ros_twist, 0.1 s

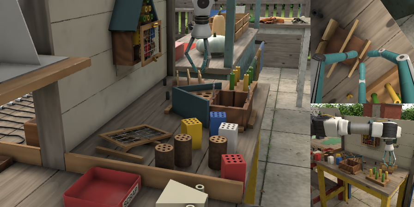R 402 -646 932, -2 -12 -99, -99 14 0, 26, tips 0 -19 199, 17 10 199, -17 9 199. Base. Camera 738 821 1310, -9 -94 -34, -99 10 -2

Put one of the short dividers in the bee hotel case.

twist: {linear: {x: -0.001, y: 0.002, z: -0.005}, angular: {x: 0.00, y: 0.00, z: 0.00}}
gripper: {position: 0.026}
thumb: {thumb_x: 0.000, thumb_y: 0.000, thumb_z: 0.000}
index: {index_x: 0.000, index_y: 0.000, index_z: 0.000}
middle: {middle_x: 0.000, middle_y: 0.000, middle_z: 0.000}
cmd_vel: {linear: {x: 0.000, y: 0.000}, angular: {z: 0.00}}
